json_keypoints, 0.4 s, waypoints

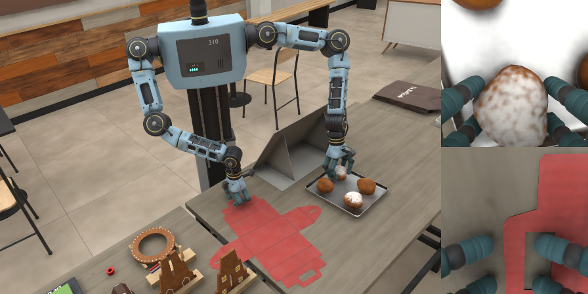R 335 45 -8, 0 0 -100, 93 38 0, 27, tips 19 -22 109, 19 22 109, -19 22 109, -19 -22 109. L 305 480 32, 20 7 -98, 33 -94 0, 49, tips 19 32 131, 19 -33 131, -19 -33 131, -19 33 131. Base. Camera 1357 -56 939, -83 5 -55, 13 99 -10
{"right": {"points": [335.4, 44.9, 112.4, 313.2, 35.9, -7.5, 357.0, 53.9, -7.6], "thumb": [18.6, -21.9, 108.8], "index": [18.6, 21.7, 108.7], "middle": [-18.6, 21.5, 108.7], "ring": [-18.6, -21.7, 108.7]}, "left": {"points": [280.4, 472.2, 149.1, 316.1, 448.0, 31.9, 293.3, 512.7, 31.8], "thumb": [18.6, 31.8, 130.9], "index": [18.6, -33.0, 131.1], "middle": [-18.6, -32.7, 131.0], "ring": [-18.6, 32.6, 131.0]}, "base": [0.0, 0.0, 0.000]}

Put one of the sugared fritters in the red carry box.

{"right": {"points": [334.1, 44.6, 107.7, 317.0, 37.1, -12.3, 352.5, 51.6, -12.2], "thumb": [18.6, -16.8, 109.6], "index": [18.6, 16.7, 109.5], "middle": [-18.6, 17.0, 109.4], "ring": [-18.6, -17.3, 109.4]}, "left": {"points": [280.9, 471.7, 161.2, 312.8, 457.2, 43.8, 296.5, 503.6, 43.9], "thumb": [18.6, 28.5, 130.6], "index": [18.6, -28.4, 130.4], "middle": [-18.6, -28.0, 130.8], "ring": [-18.6, 28.2, 130.8]}, "base": [0.1, -0.1, 0.000]}
